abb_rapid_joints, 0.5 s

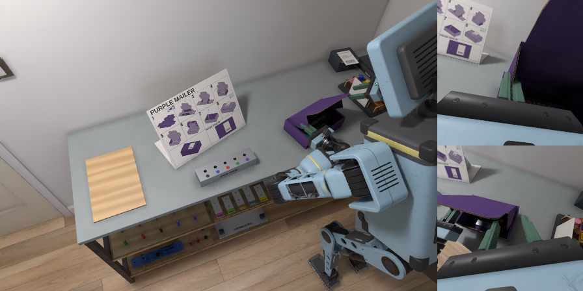R joints 94 50 -69 142 40 -77 49, 465 -112 217, 67 37 -65, 58 -80 14, 46. L joints 61 29 -84 123 -50 -100 87, 470 123 114, 98 20 -7, 21 -98 5, 2. Torso joints 397. Base. Camera -192 812 1184, 55 -22 -81, -42 -91 -4
T_ROB_R: MoveAbsJ [94.2,49.5,-69.0,141.5,40.3,-76.9,48.9], vmax, fine, tool0;
T_ROB_R: g_MoveTo 46.3;
T_ROB_L: MoveAbsJ [61.4,29.2,-83.7,123.5,-50.2,-100.2,86.9], vmax, fine, tool0;
T_ROB_L: g_MoveTo 2.1;
Set_torso [396.7];
Set_base [0.0,0.0,0.0];

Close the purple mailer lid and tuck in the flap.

T_ROB_R: MoveAbsJ [110.6,39.9,-66.2,120.1,82.5,-76.1,2.8], vmax, fine, tool0;
T_ROB_R: g_MoveTo 67.3;
T_ROB_L: MoveAbsJ [61.3,29.3,-83.4,123.7,-49.1,-100.1,86.9], vmax, fine, tool0;
T_ROB_L: g_MoveTo 0.0;
Set_base [0.1,0.0,0.0];
